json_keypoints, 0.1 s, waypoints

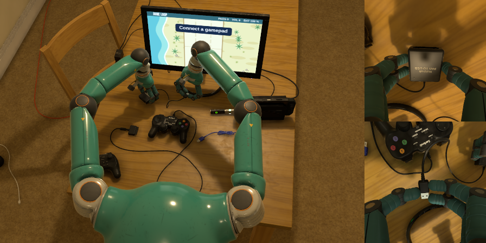R 627 -11 851, -17 26 -95, 54 83 13, 11, tips 0 -16 129, 12 12 131, -12 12 130. L 667 163 797, 1 1 -100, 66 75 1, 50, tips 0 34 145, 12 -33 147, -12 -33 146. Base. Camera -332 -149 2097, 55 10 -83, 8 -99 -6
{"right": {"points": [647.6, -42.4, 964.6, 619.1, -23.8, 848.5, 635.5, 1.6, 852.5], "thumb": [0.0, -15.7, 129.2], "index": [11.5, 12.4, 130.6], "middle": [-11.5, 11.5, 130.4]}, "left": {"points": [665.8, 162.0, 916.6, 689.9, 189.7, 797.0, 643.1, 137.0, 796.1], "thumb": [0.0, 34.4, 145.3], "index": [11.5, -33.3, 146.7], "middle": [-11.5, -33.1, 146.4]}, "base": [0.0, 0.0, 0.000]}

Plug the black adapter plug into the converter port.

{"right": {"points": [636.6, -35.9, 973.2, 597.6, 5.4, 867.1, 613.2, 17.9, 868.1], "thumb": [0.0, -13.3, 128.0], "index": [11.5, 9.7, 129.4], "middle": [-11.5, 9.3, 129.5]}, "left": {"points": [661.4, 166.5, 919.8, 686.6, 182.3, 800.2, 638.7, 153.0, 799.5], "thumb": [0.0, 28.9, 144.5], "index": [11.5, -29.2, 146.0], "middle": [-11.5, -30.7, 146.5]}, "base": [0.5, 0.4, -0.001]}
